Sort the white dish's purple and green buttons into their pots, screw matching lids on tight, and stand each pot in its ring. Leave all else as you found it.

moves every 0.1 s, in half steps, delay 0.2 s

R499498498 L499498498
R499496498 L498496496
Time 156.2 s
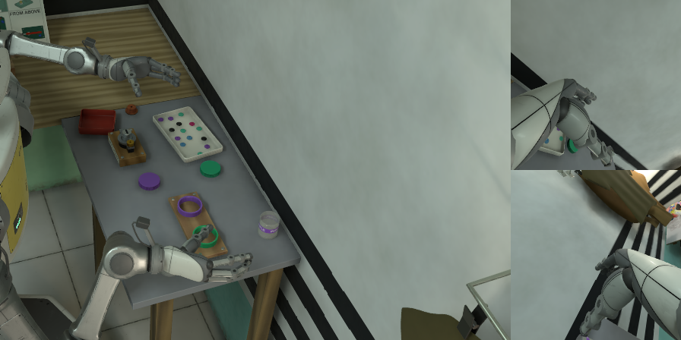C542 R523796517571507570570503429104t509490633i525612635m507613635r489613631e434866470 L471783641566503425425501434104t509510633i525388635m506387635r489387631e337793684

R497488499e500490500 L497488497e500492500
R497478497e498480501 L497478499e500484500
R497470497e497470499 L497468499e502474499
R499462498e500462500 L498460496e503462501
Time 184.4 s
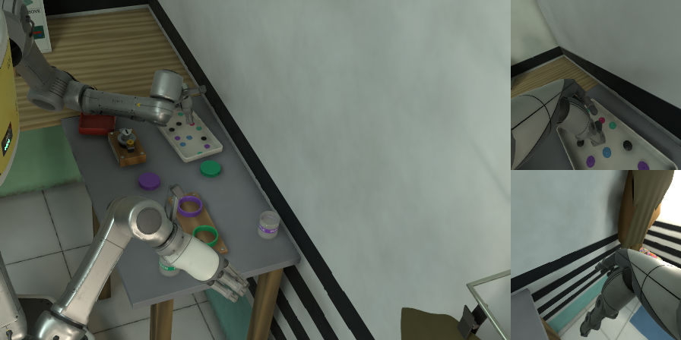C542 R518786489530586541581500441104t509490633i525612635m507613635r489613631e432793431 L495827664532594506519500402006t517465622i518433624m507453580r489456571e398803649

hold
hold
hold
L511508506500496496500
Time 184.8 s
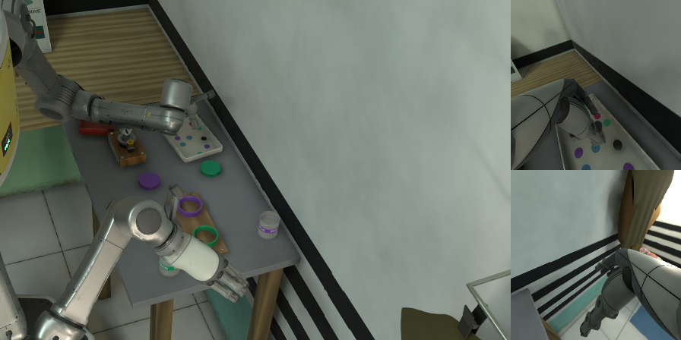C542 R518786489530586541581500441104t509490633i525612635m507613635r489613631e432793431 L497830663533594511530500405006t517465622i518433624m507453580r489456571e404805643

L525516511502492490500
L519522509504492489500
L511524504504492489500
L503522501
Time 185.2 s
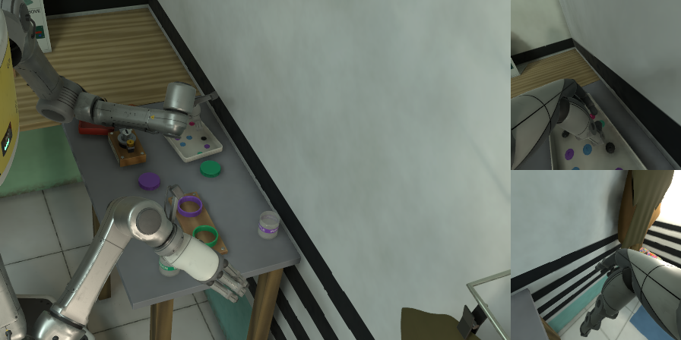C542 R518786489530586541581500441104t509490633i525612635m507613635r489613631e432793431 L501832664536592513534500406006t517465622i518433624m507453580r489456571e406805642

L497516499501498497500
L497508499
hold
hold
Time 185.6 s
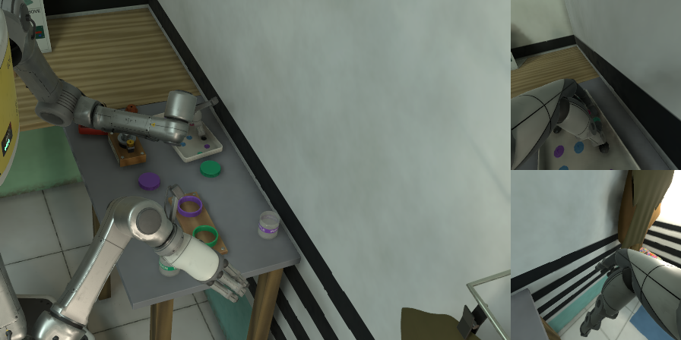C542 R518786489530586541581500441104t509490633i525612635m507613635r489613631e432793431 L502837664539591515537500407006t517465622i518433624m507453580r489456571e405806639

Lt500499500i500502500
Lt500496500i500505500
hold
Lt501496500i501505500
Lt500499500i500502499
Lt500497499i501505498m500500498r500500498
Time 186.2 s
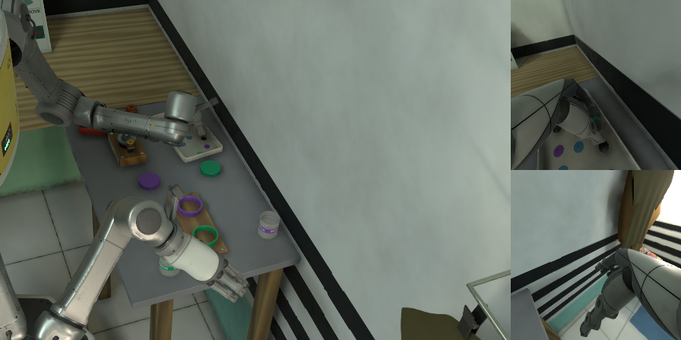C542 R518786489530586541581500441104t509490633i525612635m507613635r489613631e432793431 L502837665539591515537500407002t517463622i519436624m507453580r489456571e405806639

Lt500496498i500505497m500500496r500500497
Lt501494498i501506497r500500497
Lm500500497r500500497
Li501505498m500500497r500500497
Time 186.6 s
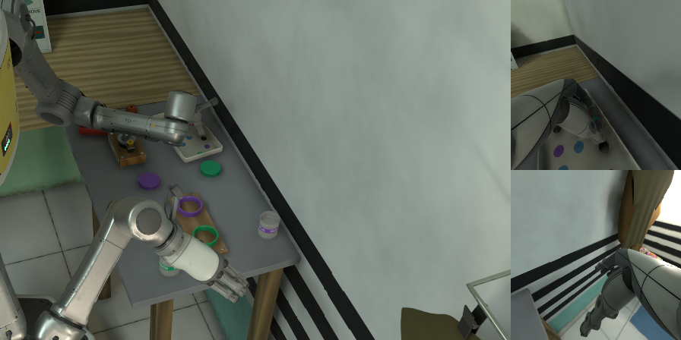C542 R518786489530586541581500441104t509490633i525612635m507613635r489613631e432793431 L502837665539591515537500407002t517463622i519437624m507453578r489456570e405806639

Lm500500497r500500497
L498492501
L498484501m500500497r500499497
L500474500e507494510
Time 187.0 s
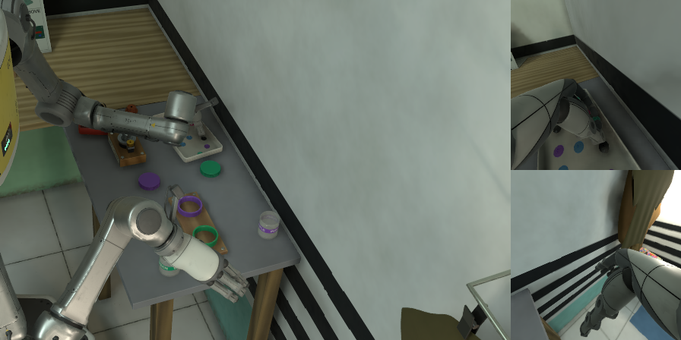C542 R518786489530586541581500441104t509490633i525612635m507613635r489613631e432793431 L502837665539591515537500407002t517463622i519437624m507453574r489456566e405806639

L499466498
L497462499m500499498r500499498
L500462500
L500476500
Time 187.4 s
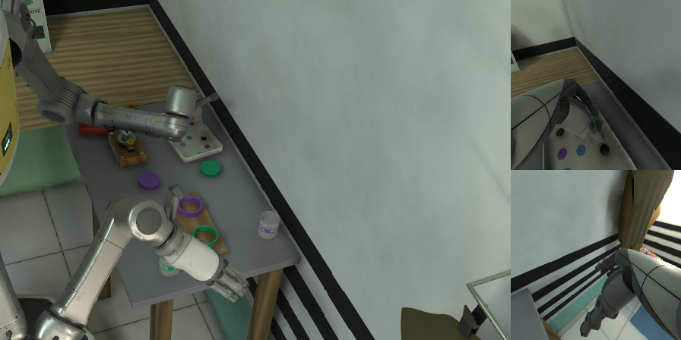C542 R518786489530586541581500441104t509490633i525612635m507613635r489613631e432793431 L502832665539591515537500407002t517463622i519437624m507453571r489455563e406805641

L498490501
hold
hold
hold
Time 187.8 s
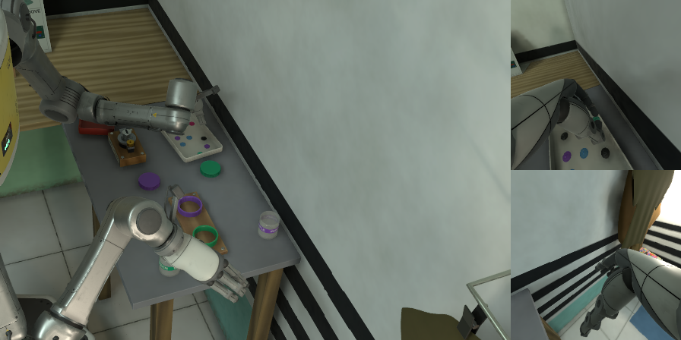C542 R518786489530586541581500441104t509490633i525612635m507613635r489613631e432793431 L502827665539591515537500407002t517463622i519437624m507452570r489454561e408805641

hold
L497484473501512497500
L493472444501522497500e486502502
L490478417499526498500e486506493
L492490401499526498500e489512479
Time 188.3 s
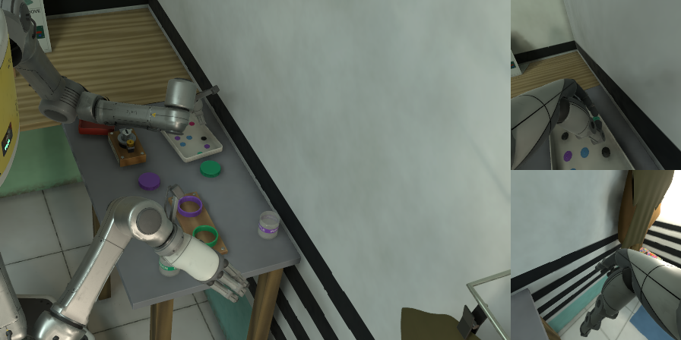C542 R518786489530586541581500441104t509490633i525612635m507613635r489613631e432793431 L502826662540591514534500406002t517463622i519437624m507452569r489454561e407805641

L490496393499526498500e490514472
L490496393499526498500e492514471
L490496393499526498500e496512471
L492498392497526499500e498512470
